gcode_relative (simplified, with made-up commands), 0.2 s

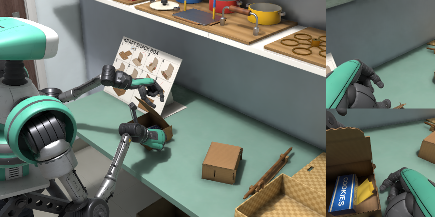R 524 -61 37, 24 57 -79, 90 -43 -4, 35, tips 15 12 124, 15 81 125, 6 43 74, -10 41 66, -21 39 60. L 571 -25 187, 34 -38 -86, -93 -1 -36, 13, tips 15 -27 124, 15 -67 125, 6 -43 74, -10 -40 66, -21 -39 60. Base. Camera -252 -1244 984, 50 71 -49, 82 -57 0

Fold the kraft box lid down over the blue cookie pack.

T1 G91 G1 X-0.2 Y-1.1 Z0.3 A0.0 B0.0 C0.3 S34.9
T2 G91 G1 X-25.4 Y0.3 Z-22.8 A0.0 B2.0 C0.1 S13.9
